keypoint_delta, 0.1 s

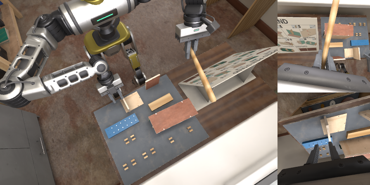R -145 668 217, 21 90 -38, 88 0 48, 31. L 175 491 336, 10 91 -41, -97 1 -23, 12. Base. Camera 806, -6 94 34, 100 6 0

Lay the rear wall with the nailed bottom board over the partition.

R505482460496514532499506524 L500499500512501503488501498
